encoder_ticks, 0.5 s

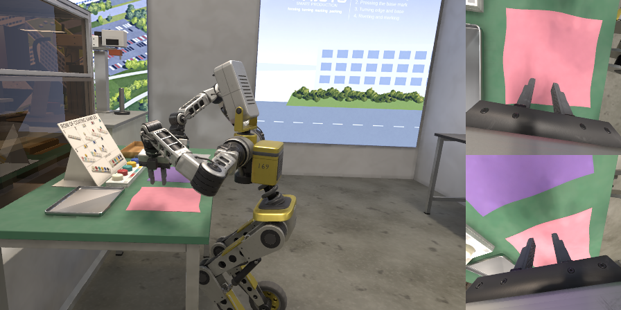R joints 143 -9 -119 93 -20 49 -34, 314 152 90, -6 29 -96, -98 -18 0, 34. L joints 98 100 -72 125 118 -101 -49, 273 355 89, 6 -29 -95, -98 -19 0, 33. Torso joints 221. Base. Camera -311 1385 460, 27 -94 -22, -96 -29 5
3674,1945,693,3103,1815,2609,1656,34,3159,3188,1233,3466,3390,902,1496,33,221,0,0,2048

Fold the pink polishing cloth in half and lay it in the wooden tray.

3675,1946,693,3105,1815,2608,1656,34,3159,3187,1233,3466,3390,902,1497,33,221,13,2,2151
